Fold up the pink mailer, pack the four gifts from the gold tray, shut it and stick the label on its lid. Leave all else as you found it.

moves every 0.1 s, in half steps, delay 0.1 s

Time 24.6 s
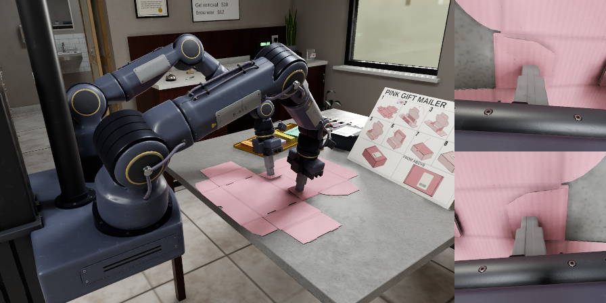C522 R552633493490598518553521418000e525527430 L532633523512598483553479418000e466525522

R464502473 L462502477500502503500
R482484479494500500500 L474484494505502506500
R501462476488500495500 L478462511509500508500
R517444465484500490500 L475444532516500510500
R528442450481500487500 L466442547519500513500
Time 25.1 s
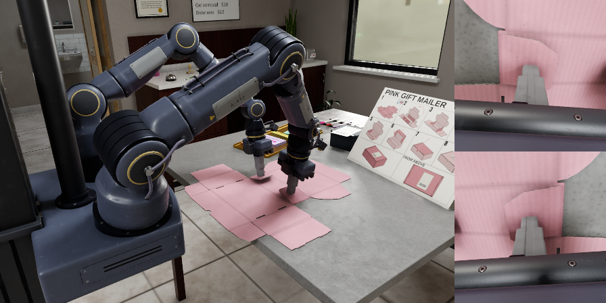C522 R545630487491599514554517417000e523518428 L524630520509599486554483417000e464516520

R541454434481500487500 L458454562519500513500
R540472427484500490500 L448472565516500510500
R516490413492500496500 L426490549507500505500e463474524
R482502405503500503500 L407502524499500498500
R454508403507500505500 L393508501493500495500
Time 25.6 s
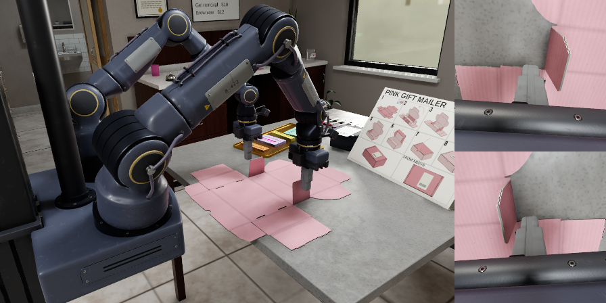C522 R553621470499600501554501416000e519508423 L512621534501600499554499416000e458507519

R441508409510500505500 L392508484492500494500
R431508419510500505500e497470437 L396508470490500495500
R425510424507500505500e496476443 L400510462492500496500
R419510427507500505500e491478450 L400510456492500496500
R418510428507500505500 L400510456493500495500
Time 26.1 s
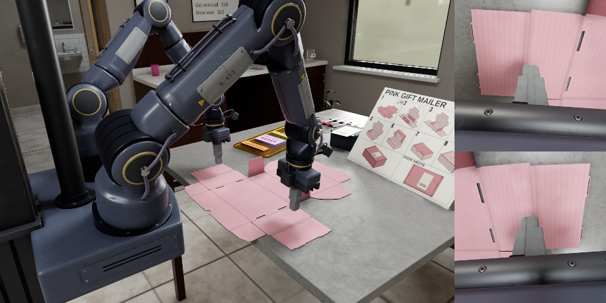C522 R539623448495600508554509416000e518499406 L486623530505600492554491416000e443498525

R417510426508500506500 L399510455492500494500
R419514429508500506500 L403514454490500495500
R429530445508500506500 L423530458490500495500
R441544461508500506500 L441544461492500496500
R465534480 L467534476495500497500
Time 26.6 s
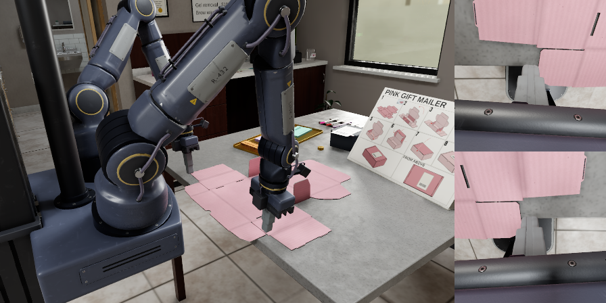C522 R518627431491598515554518417000e517496396 L462627518510598485554482417000e432495530

R485514492
hold
hold
hold
hold
R500500500
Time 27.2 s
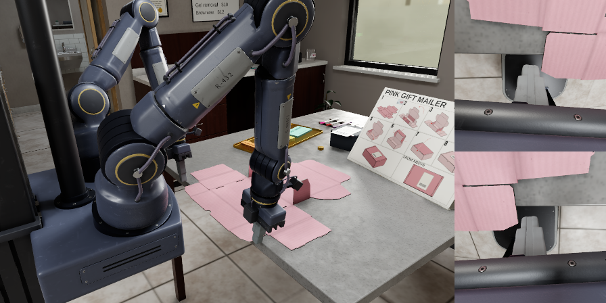C522 R514632428489598517553520418000e520499396 L458632515512598483553479418000e432499533

R502500499 L498502501
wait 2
L499498498
hold
R496514501 L500512497
R493540504 L502540493500502500500
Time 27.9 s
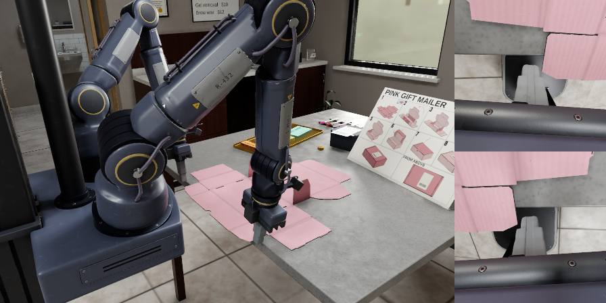C522 R514632428489598517553520418000e520500395 L458632516512598483553479418000e432499534

R488546508 L504546489
R488526513500502500500 L508526485
R489506512 L508502485500500500500
L505490488
L502480490
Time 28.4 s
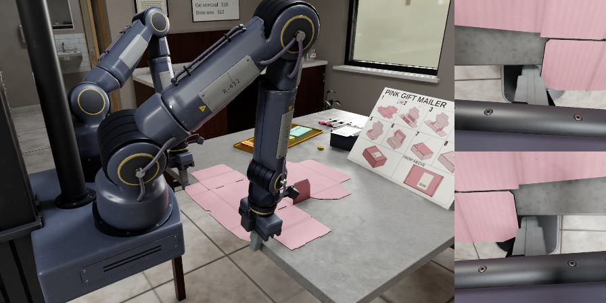C522 R512639431489598517552521417000e524505403 L460639513511598483553479417000e440505535

L502464490
R497498500 L507454486
L510452481
L513456476
L517460470
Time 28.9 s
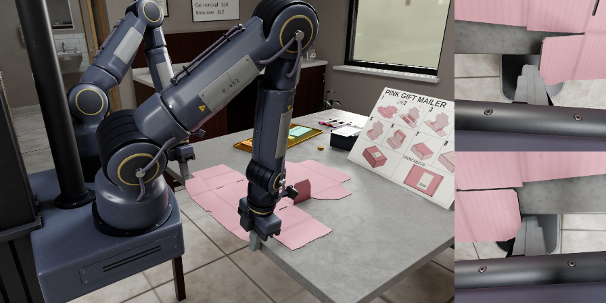C522 R512639430489598517552520417000e523505404 L461630510511598483553480418000e437497529

L525466461
L530474451
L535482442
L536492438
L536506441
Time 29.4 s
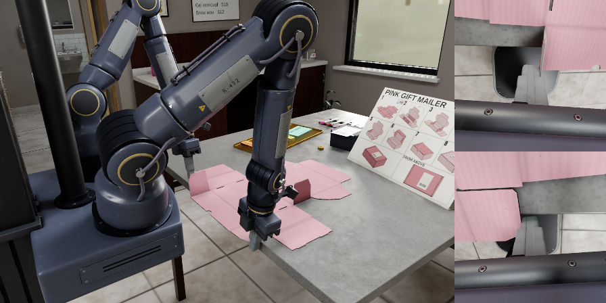C522 R512639431489598517552520417000e523505404 L468623500511598483553480417000e439491519

L533522446
L526536457
L518542469
L510540481
L502534490
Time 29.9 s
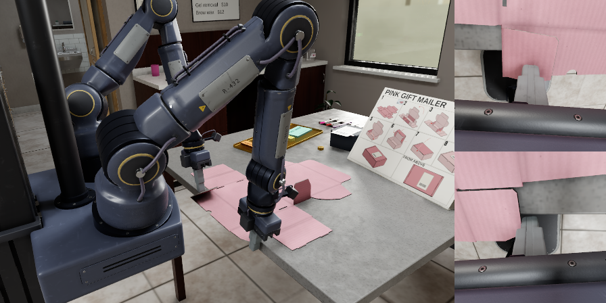C522 R512639431489598517552521417000e523505404 L476629488511598483553480417000e453496510

R498496501 L499524496
R497492503 L499512498
R495480507
R492464509
R489454515
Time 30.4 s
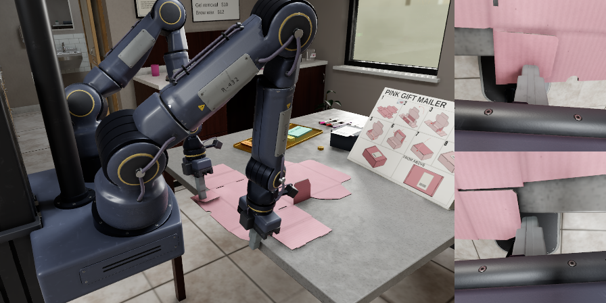C522 R512637431489598517552520417000e522504403 L476633487511598483553479417000e458500510

R486452520
R484456527
R480460532
R475466542
R467472551
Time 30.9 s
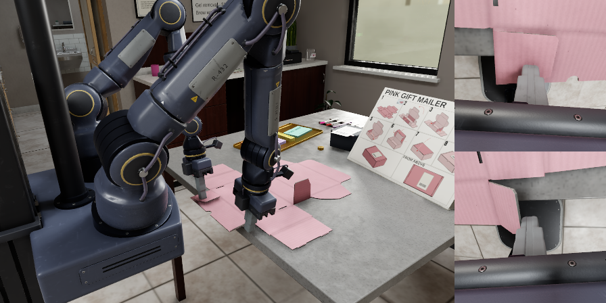C522 R509626435489598517552520417000e514494402 L476633487511598483553480418000e458500509

R461482556
R458490562
R461506559
R464522554
R471536543
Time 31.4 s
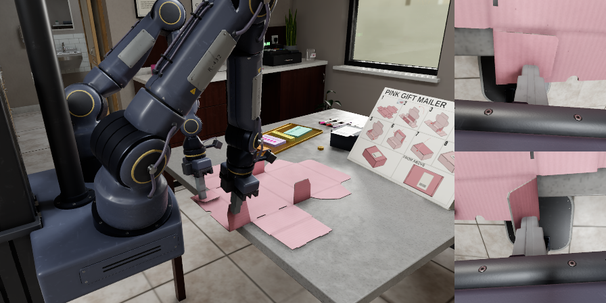C522 R500623449489598517553520417000e507491415 L476633487511598483553479418000e458500510

R479540528
R487540516
R492534506
R494524502
R497510500
